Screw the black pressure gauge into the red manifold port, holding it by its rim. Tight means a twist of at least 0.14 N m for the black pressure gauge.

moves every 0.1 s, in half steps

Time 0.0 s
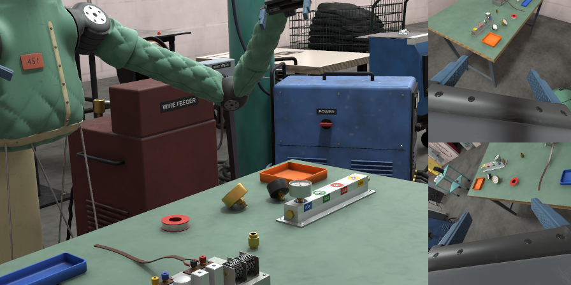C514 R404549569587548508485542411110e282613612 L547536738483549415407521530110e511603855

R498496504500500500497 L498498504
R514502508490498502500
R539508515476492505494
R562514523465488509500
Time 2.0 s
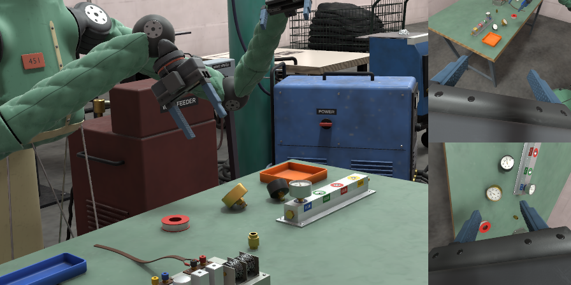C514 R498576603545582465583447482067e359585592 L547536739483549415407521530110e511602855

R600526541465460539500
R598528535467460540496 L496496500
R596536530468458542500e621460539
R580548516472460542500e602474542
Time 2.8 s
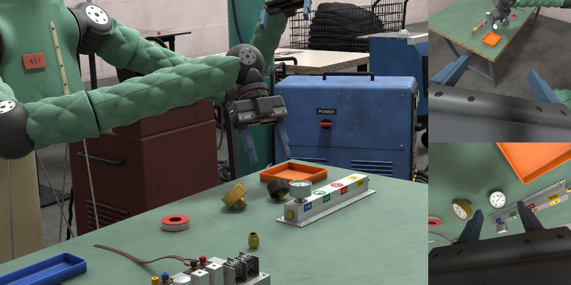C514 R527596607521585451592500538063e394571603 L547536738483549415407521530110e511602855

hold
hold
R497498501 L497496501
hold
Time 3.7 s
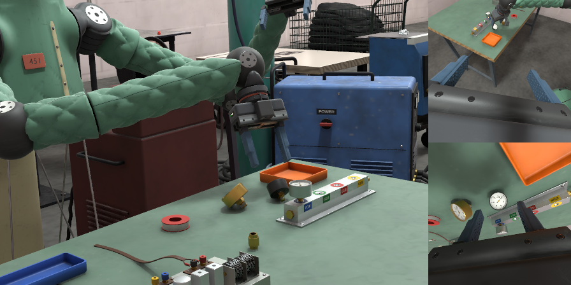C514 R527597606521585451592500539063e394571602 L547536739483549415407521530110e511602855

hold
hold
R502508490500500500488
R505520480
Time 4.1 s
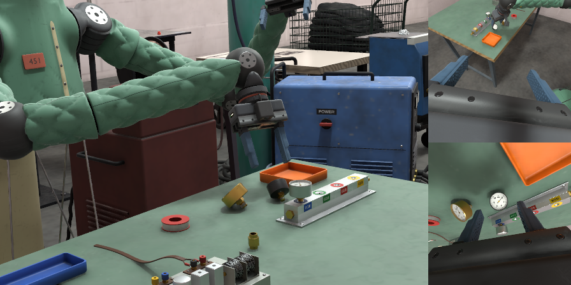C514 R527598605521585451592500539063e394571602 L547536739483549414407521530110e511602855

R505530474498502499500
R505532474
R505528478
R505526480
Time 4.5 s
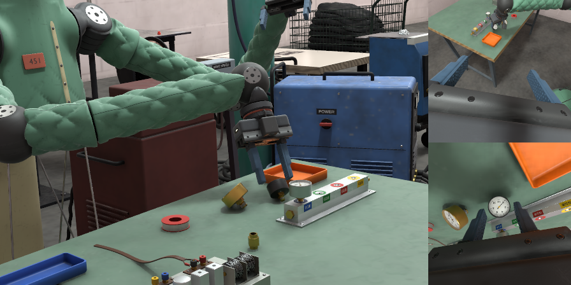C514 R529605600520584450592500538051e394573603 L547536739483549415407521530110e511602855

R503524484
R501520487
R501510494
hold
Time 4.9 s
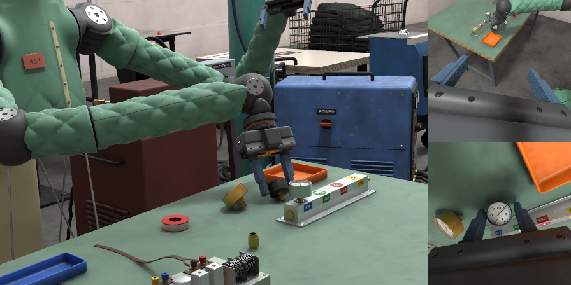C514 R530610597520584450592500538051e394575603 L547536739483549414407521530110e511602856

hold
R498496499500500500460
R498498499500500500460
R497498501500500500460
R496498500500500500460
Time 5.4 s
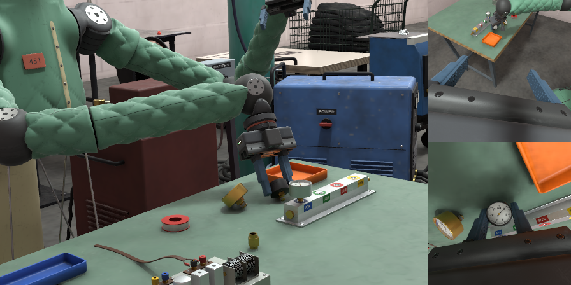C514 R530610597520584450592500538041e394575603 L547536739483549414407521530110e511602856

R496496498500500500490
R496496498500500500490
R497496501501500498490
hold
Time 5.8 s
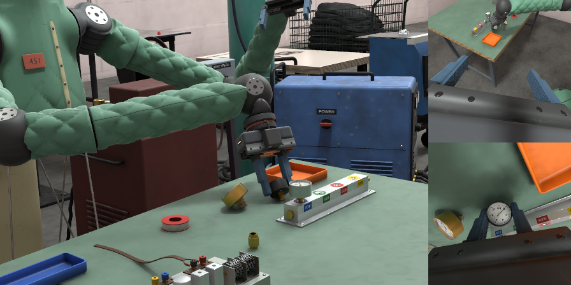C514 R530610597521584451592500538041e394575603 L547536739483549414407521530110e511602855

R498496499500500500500
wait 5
R497496501
hold
hold
hold
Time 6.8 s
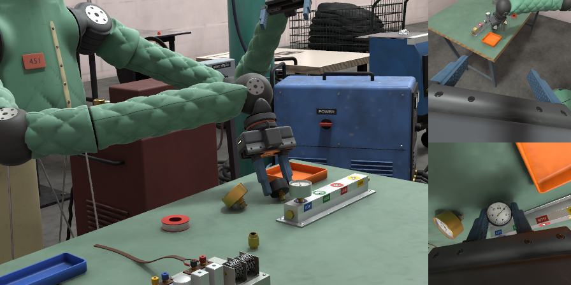C514 R530610597521584450592500538041e394575603 L547536739483549414407521530110e511602856

R501476498510504498500e517506512
R506454496520508496500
R517438492534522489500
R527430488545538483500
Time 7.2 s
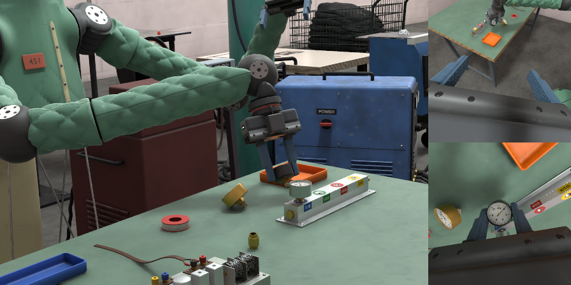C514 R533600596521591465596488525041e397574605 L547536739483549414407521530110e511602855

R537436481554554483500
R544450480556566483500
R545464478551572488500
R545472478552576493500e583476559
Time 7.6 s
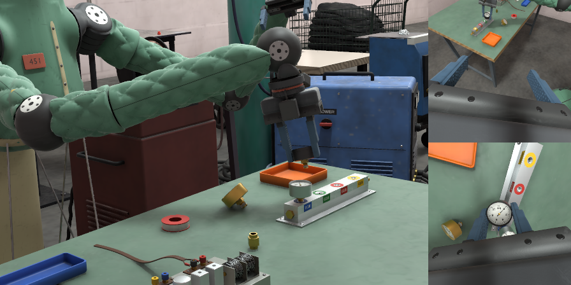C514 R543590591520598494593479469041e409570612 L547536738483549415407521530110e511602855

R542480479547574499500e587466565
R539484480542568504500
R531486485533552504500
R517490492521534503500
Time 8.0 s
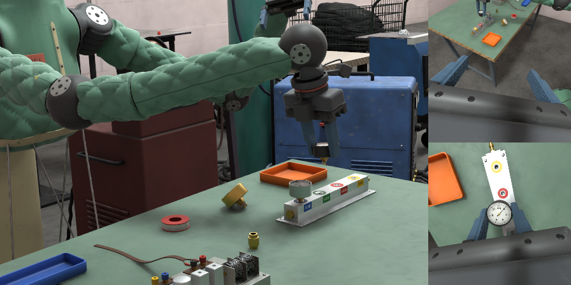C514 R552588588520597515568498427041e423561623 L547536739483549415407521530110e511602855

R504494495510518502500
hold
R496494500
hold
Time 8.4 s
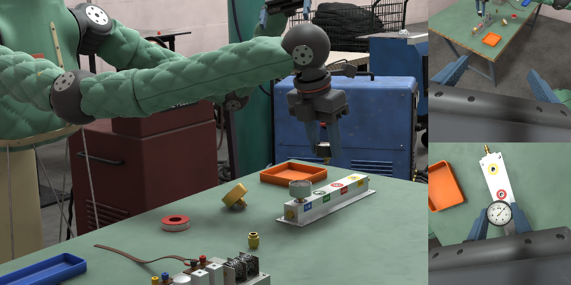C514 R553588587520597517565500424041e425559624 L547536739483549415407521530110e511602855

R497498503
R507512508
R517528512
R519534515
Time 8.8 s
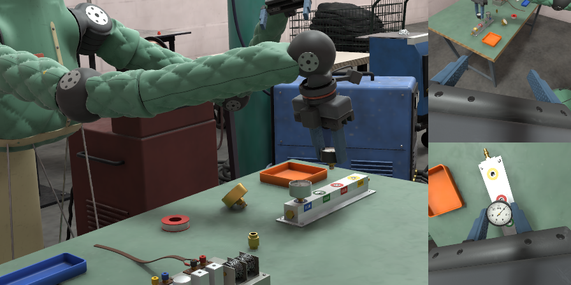C514 R556592589519597517565500424041e428559627 L547536739483549414407521530110e511602856

R516536514500500500500
R507532510
R497526503
R493518501
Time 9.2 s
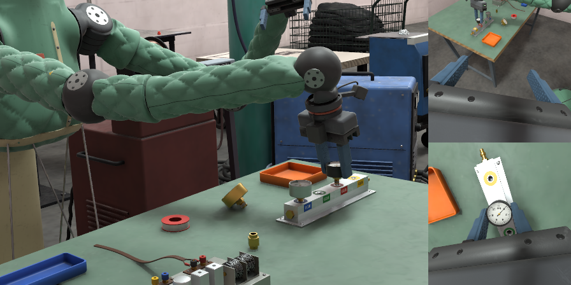C514 R558599590519597517565500424041e430560630 L547536739483549415407521530110e511602855

R495512502
R495504502
hold
hold
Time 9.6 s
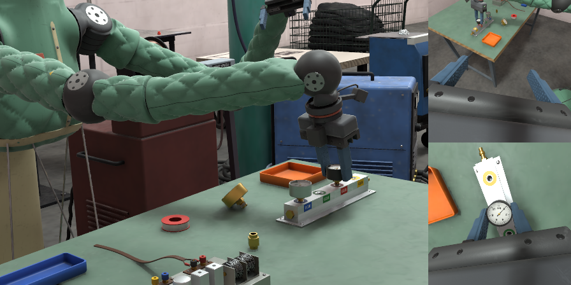C514 R558600590519597517565500424041e430560630 L547536739483549414407521530110e511602855

hold
R495502502501512498500
R495502502501528498500
R496502500500548500500
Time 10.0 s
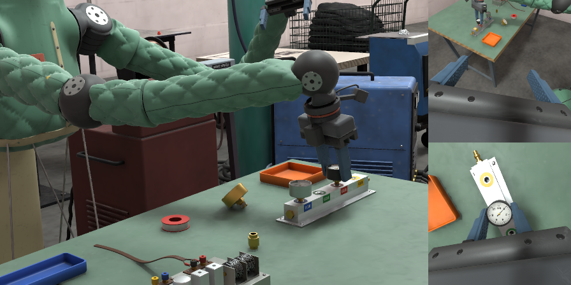C514 R558600590521597515557500418041e429563629 L547536739483549414407521530110e511602855

R497502501500566500500e501524507
R498502499500580500500
R498502499500590500500
R496504498500592500500
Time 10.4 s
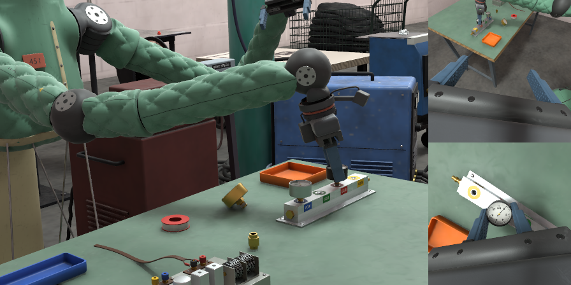C514 R558600590526597498494500400041e424570626 L547536739483549414407521530110e511602855

R496504498501594498500e520514524
R496504498501594498500
R496504498500596500500
R496502500502596501500e541470536
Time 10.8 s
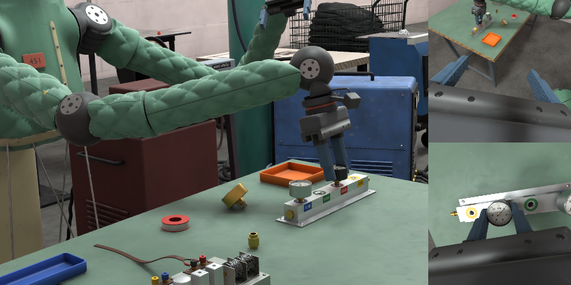C514 R558600589519596482430500428041e426572629 L547536739483549414407521530110e511602855

R496500500501594498500e544458533
R496498500500594500500e550444545
R494496499502592501500e557432554
R493494501501588498500
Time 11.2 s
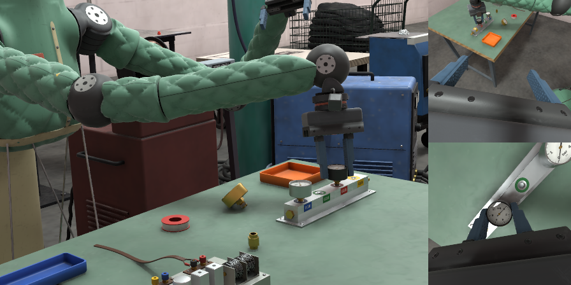C514 R558600589502597474400500490041e432563633 L547536739483549414407521530110e511602855

R492492503500578500500
R490492502500556500500
R489490504500536500500
R490490502500518500500
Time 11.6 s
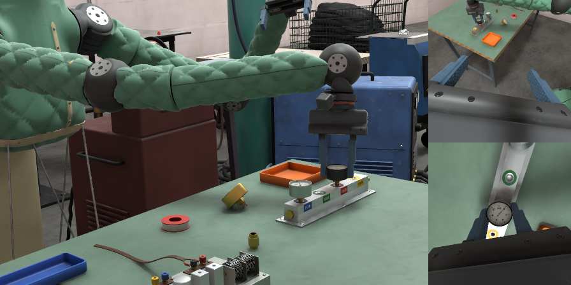C514 R558600589493597475404500527041e439556641 L547536739483549415407521530110e511602855

hold
hold
hold
R491490505500500500510
R491490505500500500509
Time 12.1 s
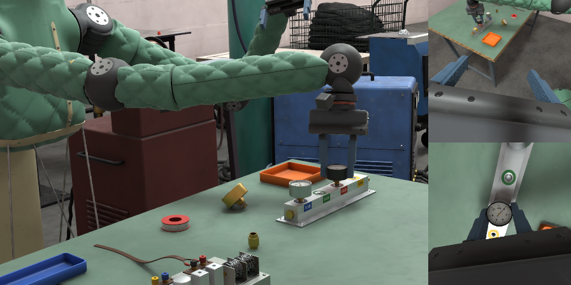C514 R558600589492597475404500528042e440556641 L547536739483549415407521530110e511602855

hold
hold
R492500503500498500500
R493500501500490500500
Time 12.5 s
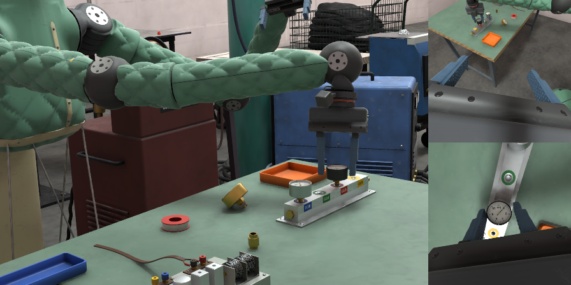C514 R558599589493596474404500526050e440555642 L547536739483549414407521530110e511602855

R493500501500480500500
R496498500498462499500
R496496500498446499500
R497496501498436499500
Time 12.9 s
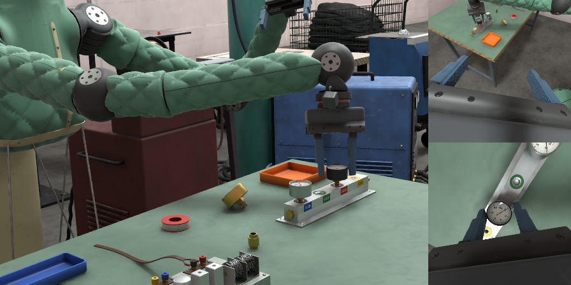C514 R558599589501596472400500494050e434560635 L547536739483549414407521530110e511602855

R498498499498428499500
R498498499498424499500
R499496502497424497500
R499498502497424497500
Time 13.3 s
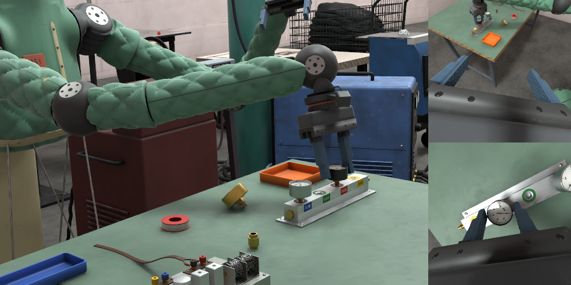C514 R558600589518595475420499440050e425566626 L547536739483549414407521530110e511602855

R497496501499426497500
R497496501499426497500
R497496501500424496500
R497498501500424496500
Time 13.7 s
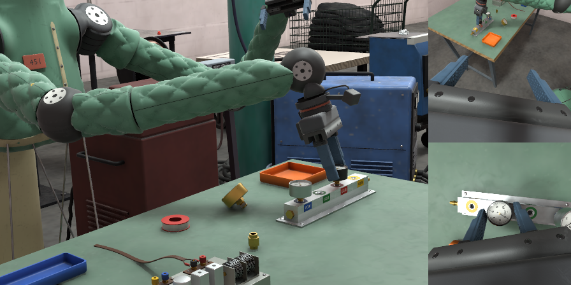C514 R558600589529595486458499409050e419568619 L547536739483549414407521530110e511602855

R497498503500424496500
R497496503500424496500
R497496503502426496500
R497496503502424496500
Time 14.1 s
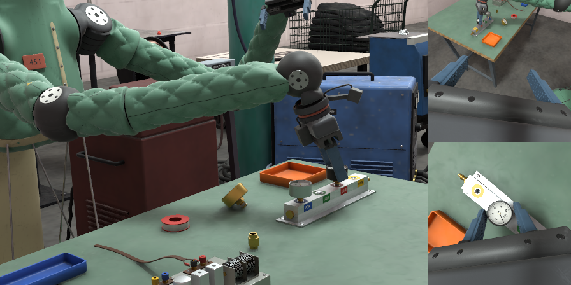C514 R559600590534594505514500401050e417567618 L547536739483549414407521530110e511602855

R495496502502424496500
R495496502502430496500
R496494505502440496500
R492496503501456498500
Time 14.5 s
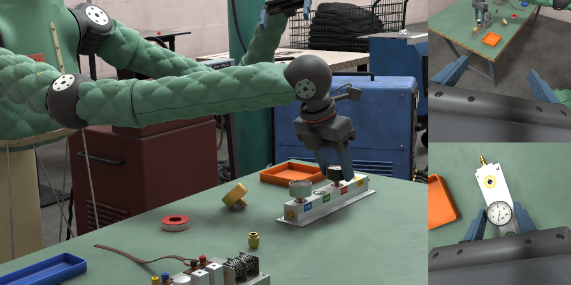C514 R558600590528593524565500424050e424561623 L547536739483549415407521530110e511602856

R492494503501472498483
R493496501500486500500
R495498502500496500500
hold
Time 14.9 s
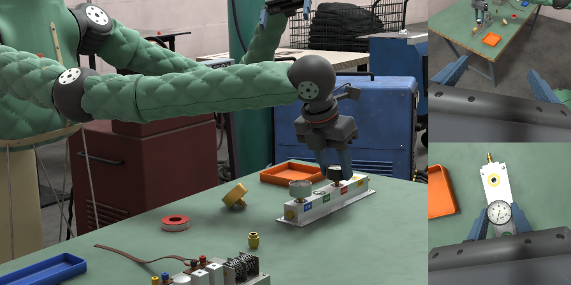C514 R558600590526593527572500431041e426558625 L547536739483549415407521530110e511602855

R494498504500502500500
R494498504500510500500
R497498503500522500500
R497498501500538500500e504520506
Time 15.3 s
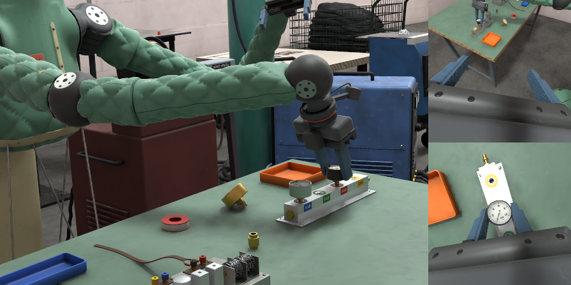C514 R558600590528593525566500425041e424560623 L547536739483549414407521530110e511602856

R497498501500554500500
R498498499500566500500
R498498499500572500500
R498498499500576500500
